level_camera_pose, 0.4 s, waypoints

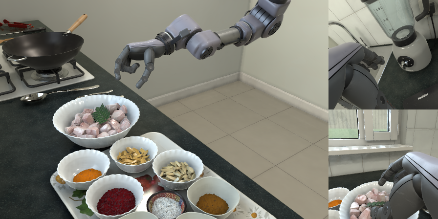R -87 345 749, -29 71 -64, -94 -34 4, 25, tips 15 18 124, 23 74 125, 5 43 74, -11 40 65, -27 38 59. L 303 255 48, -12 99 -7, 23 10 97, 96, tips 15 12 123, 26 -105 124, 5 -106 125, -16 -106 122, -40 -102 103. Camera 508, 1 50 87, 100 -2 0
R478586437471571436406466504025t500500500i500500500m500500500r500500500l500500500 L576564262488599493523510597096t500500500i500500500m500500500r500500500l500500500

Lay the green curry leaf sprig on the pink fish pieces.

R481576438472571435406466503026i500501500m500500499
